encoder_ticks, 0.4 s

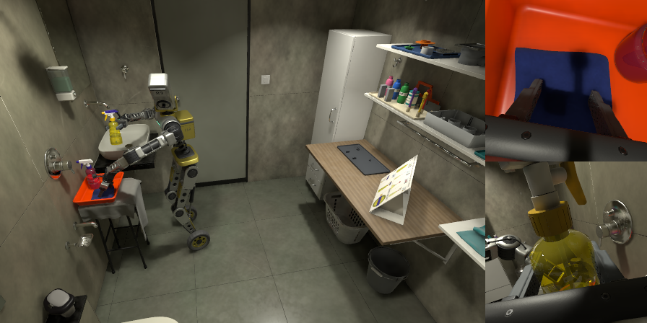R joints 19 64 -20 134 -69 16 -36, 410 -108 1177, 50 86 9, 87 -50 0, 60. L joints 78 13 -122 66 -122 31 62, 587 51 784, 50 -19 -85, -36 -93 0, 65. Torso joints 447. Base. Camera 364 1821 2003, -38 -75 -54, -89 45 0
2268,2776,1822,3570,1266,2230,1635,60,2940,2191,654,2799,660,2405,2749,65,447,0,0,2048

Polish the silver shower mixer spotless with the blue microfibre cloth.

2270,2776,1822,3570,1266,2230,1636,50,2932,2188,654,2789,660,2400,2746,65,447,0,0,2048
